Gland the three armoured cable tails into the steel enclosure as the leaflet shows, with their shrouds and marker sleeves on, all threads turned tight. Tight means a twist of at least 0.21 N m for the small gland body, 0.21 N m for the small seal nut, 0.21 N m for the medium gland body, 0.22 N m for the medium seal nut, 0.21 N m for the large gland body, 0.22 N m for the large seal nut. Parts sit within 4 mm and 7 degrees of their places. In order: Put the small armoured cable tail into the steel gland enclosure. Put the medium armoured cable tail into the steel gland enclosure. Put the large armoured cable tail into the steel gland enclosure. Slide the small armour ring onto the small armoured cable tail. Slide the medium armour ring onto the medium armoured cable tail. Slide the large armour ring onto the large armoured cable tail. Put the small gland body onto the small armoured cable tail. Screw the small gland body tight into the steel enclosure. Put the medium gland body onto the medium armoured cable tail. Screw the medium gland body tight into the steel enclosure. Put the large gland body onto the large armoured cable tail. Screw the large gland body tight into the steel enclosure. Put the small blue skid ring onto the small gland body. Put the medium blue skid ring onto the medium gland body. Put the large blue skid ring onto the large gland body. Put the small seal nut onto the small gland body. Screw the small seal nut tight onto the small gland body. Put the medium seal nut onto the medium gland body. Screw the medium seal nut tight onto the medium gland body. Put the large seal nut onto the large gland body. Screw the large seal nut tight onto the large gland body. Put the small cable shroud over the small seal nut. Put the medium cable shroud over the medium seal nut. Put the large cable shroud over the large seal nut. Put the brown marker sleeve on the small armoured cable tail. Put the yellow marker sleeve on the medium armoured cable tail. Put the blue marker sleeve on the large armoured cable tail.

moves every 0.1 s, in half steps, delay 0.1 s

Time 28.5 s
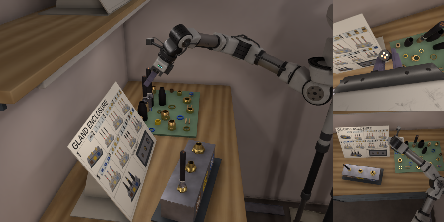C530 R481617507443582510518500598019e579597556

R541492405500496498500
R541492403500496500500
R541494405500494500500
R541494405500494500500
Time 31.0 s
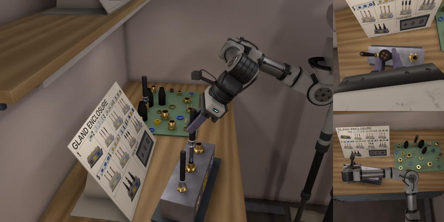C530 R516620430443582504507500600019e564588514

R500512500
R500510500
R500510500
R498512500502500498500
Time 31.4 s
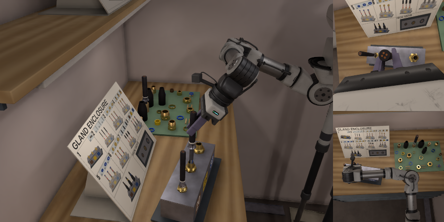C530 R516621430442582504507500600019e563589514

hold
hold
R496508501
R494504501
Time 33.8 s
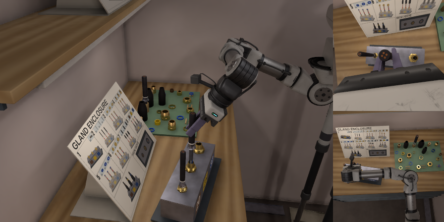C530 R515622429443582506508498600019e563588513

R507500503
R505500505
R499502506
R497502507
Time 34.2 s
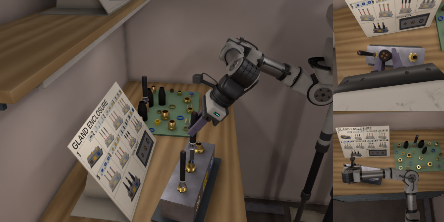C530 R516622430442582505507499600019e564588514

R493500505
R492498501
R491500498
R493500493
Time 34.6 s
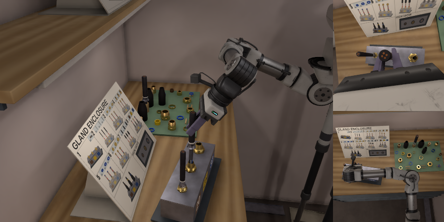C530 R515622430444583504507500600019e564589515

R497502494
R502504498
R504506497
R504506497
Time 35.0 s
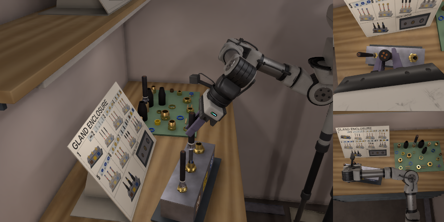C530 R515622430444583505507499600019e563589514

hold
hold
hold
R500518500
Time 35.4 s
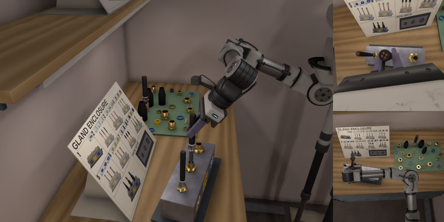C530 R515623430443582505507499600019e563589514

R500538500
R500554500
R500556500
R500548500
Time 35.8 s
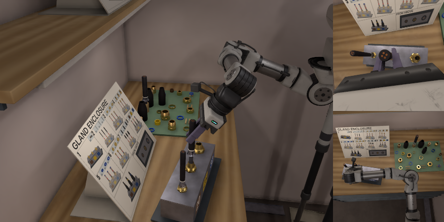C530 R515630430443582505507499600019e562592515

R500538498
R500526498
R500516498
R500508500
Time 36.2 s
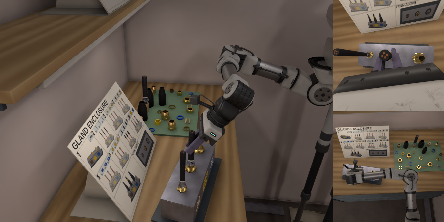C530 R515638430443582505508499600019e561596515

hold
R500502498
hold
R500502498498500500512
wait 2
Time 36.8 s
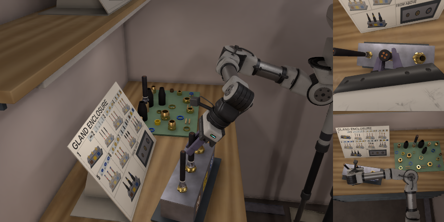C530 R515639430443582505508499600019e561596516

hold
hold
hold
hold
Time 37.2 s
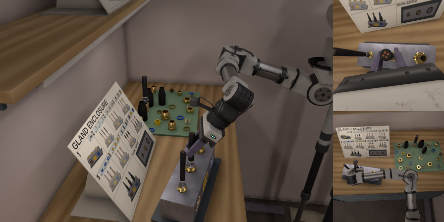C530 R515640430443582504507500600031e561597516

hold
R524488500e500500502
R551478499
R573468501
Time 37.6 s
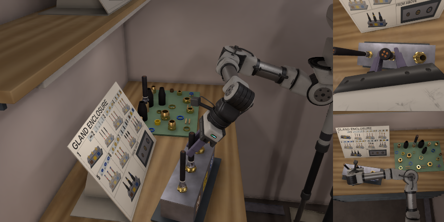C530 R517639430443582504507500600031e561597516

R587462508500500500504
R593460519
R587460533
R571464556502504500500
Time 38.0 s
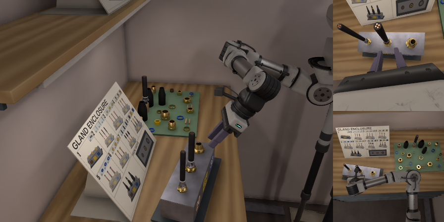C530 R535631432443582504507501600034e563591519

R553470576502506498500
R521482592502506498500
R492492601500506500500e531518592
R472500601500506500500
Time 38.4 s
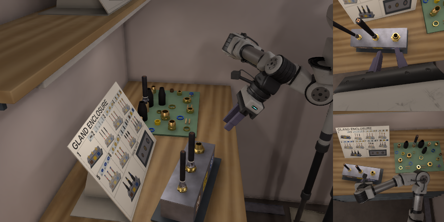C530 R546625447443582506510500599035e568588532

R459506597502506498500
R452510594
R450510593500506500500e549516576
R450510593e560498572
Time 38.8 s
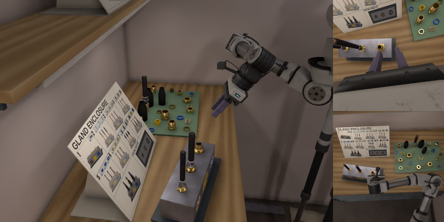C530 R538626468443582508514500599035e576594551

R450510591500506500500
R450510591500506500500
R448510591500506500500
R450510593
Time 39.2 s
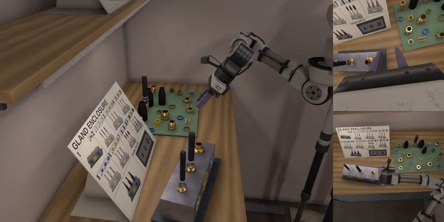C530 R527628487444582510518500598035e587596565

R450510591500504502500
R450510591500506502500
R450510591500506500500
R450510591500506500500
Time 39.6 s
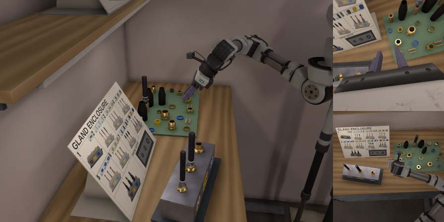C530 R516630507444582512521500598035e595602573

R450510591
R450510591500504502500
R450510591500506502500
R450510593500506500500
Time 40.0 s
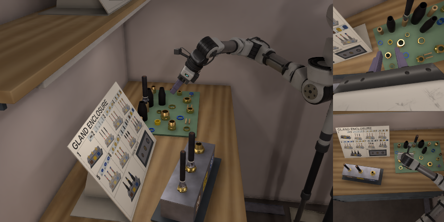C530 R504632526445582514525500597035e600606578

R450510591502506500500
R445512587502506502500
R441510578500504502500
R443510555500504500500
